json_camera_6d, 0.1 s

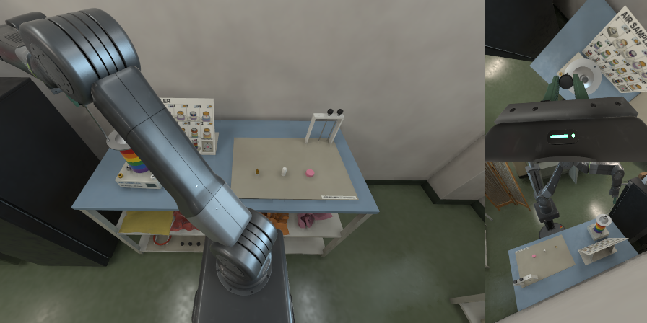R -546 -208 661, -26 44 86, 66 -56 49, 27. Base. Head 1 49. Camera 1571, 0 -65 -76
{"arm": {"position": [-0.546, -0.208, 0.661], "rotation": [-0.701, -0.698, 0.147, 0.664, -0.564, 0.491], "gripper": 0.027}, "base": [0.000, 0.000, 0.000], "head": [0.018, 0.859]}

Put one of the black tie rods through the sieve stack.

{"arm": {"position": [-0.546, -0.182, 0.692], "rotation": [-0.703, -0.696, 0.150, 0.664, -0.566, 0.489], "gripper": 0.017}, "base": [0.000, 0.000, 0.000], "head": [0.016, 0.859]}
